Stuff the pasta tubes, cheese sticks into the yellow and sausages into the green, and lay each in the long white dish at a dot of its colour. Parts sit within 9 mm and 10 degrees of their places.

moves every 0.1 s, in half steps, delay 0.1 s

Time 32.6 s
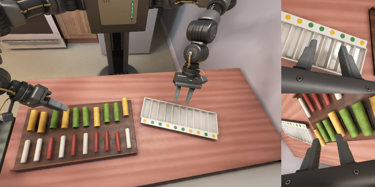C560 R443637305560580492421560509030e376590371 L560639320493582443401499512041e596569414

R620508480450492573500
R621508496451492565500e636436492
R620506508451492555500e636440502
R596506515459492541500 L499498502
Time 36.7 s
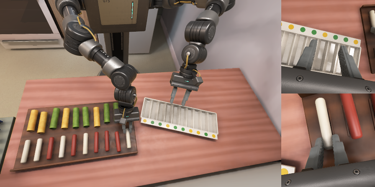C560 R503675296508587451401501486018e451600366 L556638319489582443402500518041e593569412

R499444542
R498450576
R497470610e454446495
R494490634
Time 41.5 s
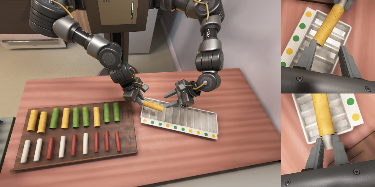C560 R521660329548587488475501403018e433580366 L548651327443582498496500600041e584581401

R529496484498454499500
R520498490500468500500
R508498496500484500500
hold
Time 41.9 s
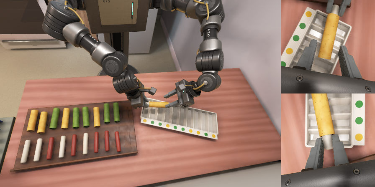C560 R526660327550587502503500400018e441583367 L548651327443582498496500600041e584581401

hold
R500500500
hold
L496504499
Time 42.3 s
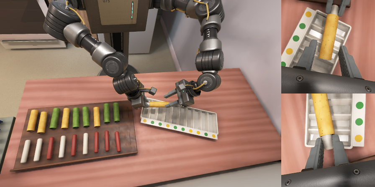C560 R526660327550587502504500400018e442584367 L548651327443582498496500600041e584581401

L490512500
L477522500
L466534499
L464538498
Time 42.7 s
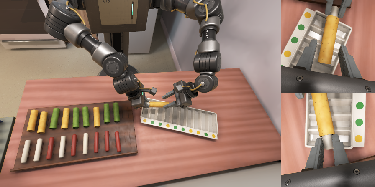C560 R527660327550587502504500400018e442584367 L545654327443582498496500600041e584582400

L468534499
L480522500
R500498500 L490510500
L497502500500500500482
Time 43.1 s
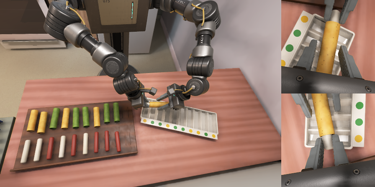C560 R527660327550587502504500400018e442584367 L540660327443582498496500600041e582586398

L500500500
hold
hold
hold
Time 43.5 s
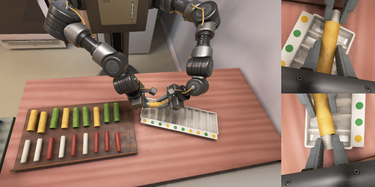C560 R527660327550587502504500400018e442584367 L540660327443582498496500600028e582586398

hold
R500500500500500500512
hold
hold
hold
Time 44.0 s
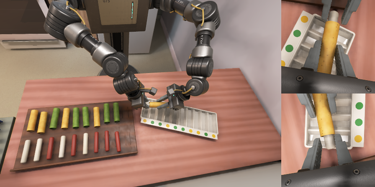C560 R527660327550587502504500400030e442584367 L540660327443582498496500600027e582586398

R494502501
R482508501
R468514499
R460518497
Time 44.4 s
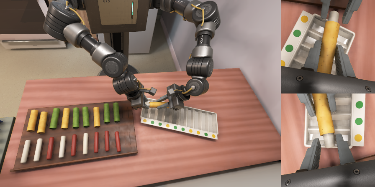C560 R526660327550587502504500400030e441584367 L540660327443582498496500600026e582586398

R462514491
R475508484
R491502476
R505500476
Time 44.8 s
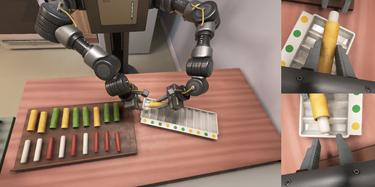C560 R519663325550587502504500400030e435584365 L540660327443582498496500600026e582586398

R516498485
R523498492
R528498499
R532498501
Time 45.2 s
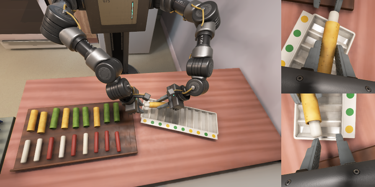C560 R521663321550587502504500400030e440586365 L540660327443582498496500600026e582586398

R532498501
R532498501
R516498502 L509500502
R492498501 L524500501
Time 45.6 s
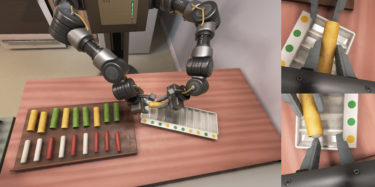C560 R527662322550587502504500400030e446588367 L540660327443582498496500600026e582586398

R467500490500512500500 L550496493500486500500
R455500476500530500500 L577492481500466500500
R453500462500546500500 L602490472500448500500
R453500457500556500500e456488492 L618488466500438500500
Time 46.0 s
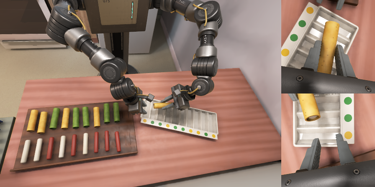C560 R523663320550587498496500400030e442587366 L548660326443582493487500599026e586586400

R452500454500560500500 L624486466500434500500
R451500453500562500500 L624486466500434500500
R449502451500564500500 L625486464500434500500
R449504451500564500500 L625488464498434499500
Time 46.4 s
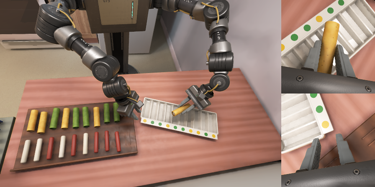C560 R514663311546587480459500409030e434585364 L571657319451582471449499586026e597587407

R449502451500564500500 L627488465498432499500
R448502453500562500500 L628488466498432499500
R448500453499562502500 L627488468500434500500
R447502455499562502500 L620488470500438500500
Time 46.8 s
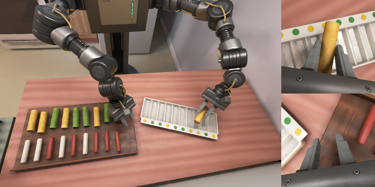C560 R504663302534587464426501433030e432586364 L595655313468582452417500556026e603589410

R448502456499562502500 L601490476500448500500
R450502460500558500500 L572492481500462497500
R461508468500546500500 L541496489500478497500
R474518481500530500500 L516496495
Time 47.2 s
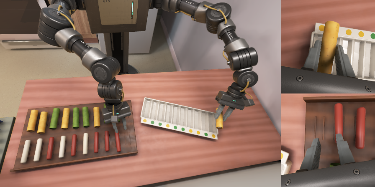C560 R495664294517587453406501467030e436588364 L614653308486582444403500524026e601591408

R486522492499514502500 L503498500500496500500
hold
hold
R502498501500500500500
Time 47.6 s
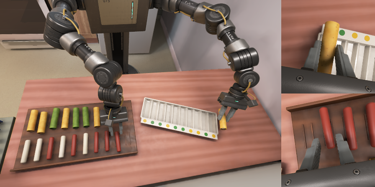C560 R491667291510587451402500480030e439591364 L616653307489582444402500519026e600592408

L500498500
hold
R500500500
R500502500 L499500502
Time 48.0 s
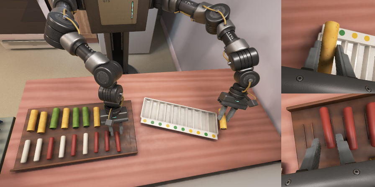C560 R491667291510587451402500480030e439591364 L617653307489582444402500519026e600592408

R500508500 L498510503
R499516502 L498522506
R499520502 L497548510
R500522500 L498568513
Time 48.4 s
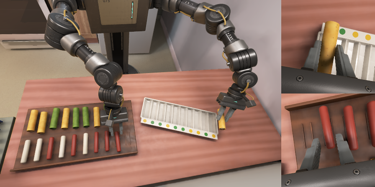C560 R491669291510587451402500480030e439592364 L616656308489582444402500519026e601592408

R500520500 L497578510
R502522501 L498572506
R499522502 L499558504
R497522500 L499540502
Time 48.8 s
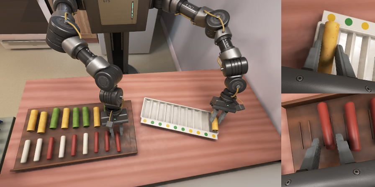C560 R491673291510587451402500480030e439594363 L616670310489582444402500519026e605599410

R497514500 L498520499
R500508500500500500485 L500514500500502500510
L500514500502502501505
hold
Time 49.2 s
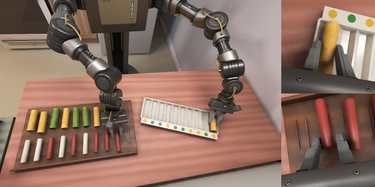C560 R491675292510587451402500480030e439596363 L616672310489581443402501520026e605602410

hold
R501502498
hold
hold
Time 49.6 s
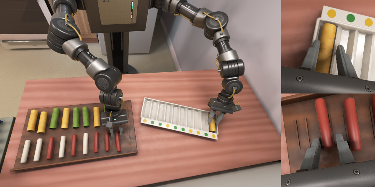C560 R491675292510587451402500480025e439597363 L615672310489581443402501520031e605602410

hold
R502500497
R502488497
R502472501 L501512498
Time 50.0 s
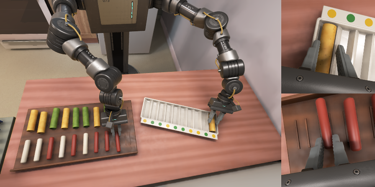C560 R491675292510587451402500480017e439597363 L615672310489581443402501520031e605602410

R503452520e485452506 L501504498
R502446547 L501490498
R502458584500502500500 L501466498
R499480614500504500500 L500442500
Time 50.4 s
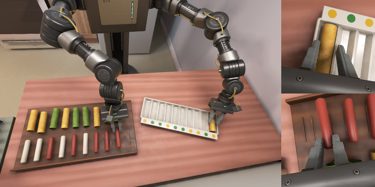C560 R491666297510587451402500480017e437589364 L616672310489582444402500520031e605602410

R497494633500504500500 L499438502
R498498636500504500500 L498456503
R501502631502504501500e500470510 L500478500
R502502617502504501500
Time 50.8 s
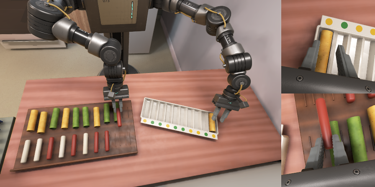C560 R491665321509586450401500483017e430582365 L615662310489582444402500520031e605596410

R501504591502504501500
R499502562
R499502532
hold
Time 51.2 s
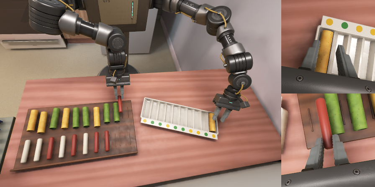C560 R491665337508586450401500485017e432578366 L616661310488582444402500520031e604595410

hold
hold
hold
R493500512 L485496504500506500509
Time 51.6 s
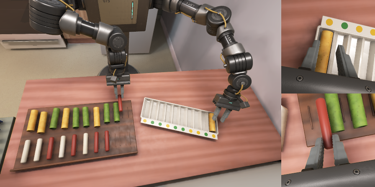C560 R491665337508587451401500485017e432578366 L616662310488582444402500520031e604595410

R487500528e501478508 L469496504500514500500
R473500555e501462516 L450492507500526500500
R463502575500502500500e502462517 L437490510500532500500
R463522575e505488506 L429488511500536500500
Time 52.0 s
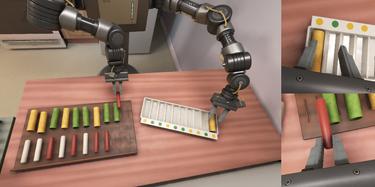C560 R488665344508587450401500485017e432574368 L610661310482582445405500531040e605594411

R471540558 L426490512500536500500
R483548532 L427490510500538500500
R494542511 L429492511502538501500
R500524493 L430490513500536500500
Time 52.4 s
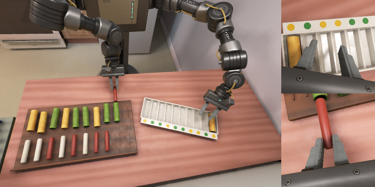C560 R483672354507587450401500486017e434575368 L596659313470582451415501552040e604591411

R502510481 L428490513500536500500
R503500467 L428488513500536500500
R507498455 L428490513502538501500
R507500448 L430490513500538500500
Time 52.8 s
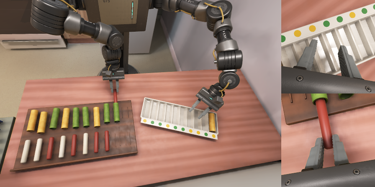C560 R484674350507587451401500486017e434578367 L583657315460582460430500571040e601589409

R508500446 L430492513500538500500
R507500448 L429490514500536500500
R507498450 L429490514502536501500
R506498459 L429488514500536500500
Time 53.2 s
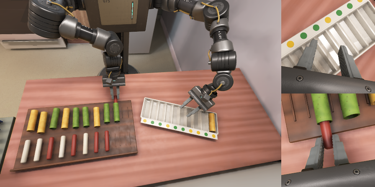C560 R485674339507587451401500486017e431581365 L569655317451582471449500586040e596587406

R504496471 L430490513500538500500
R502484484 L431490515500538500500
R502464494500498500500 L432490517502536501500
R508442496500490500500 L431488515499536502500
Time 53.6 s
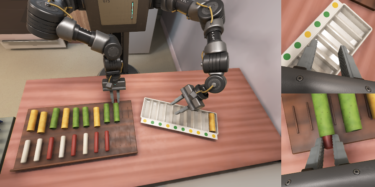C560 R486673334507587451401500486017e429581365 L556654320445582484471500596040e589585402

R519430494498480499500 L434490515500536500500
R535446487498462499500 L445492513500530500500
R549472482500446500500 L458494509500522500500
R557492478500434500500 L476496505500512500500
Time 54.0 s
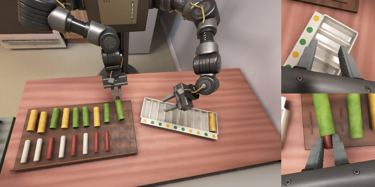C560 R490662333515587452405500469017e426575366 L545652323443582495492500600040e580584398

R560496477500432500500
R558496479498432499500 L500500500
R560494480500430497500
R559496482501432498500
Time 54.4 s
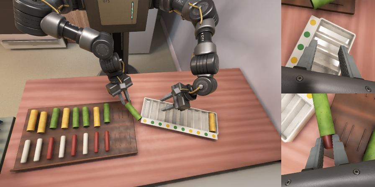C560 R502661328534587464427500432017e421579365 L543651323443582498496500600040e578584397

R557496481500432500500
R556496482498432499500
R555496484498432499500
R552496484498434499500
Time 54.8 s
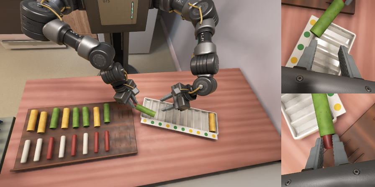C560 R512660325546587482464500407017e424582364 L543652323443582498496500600040e578584397

R546494485500438500500
R536496489500452500500
R525496494498468499500
R512498497
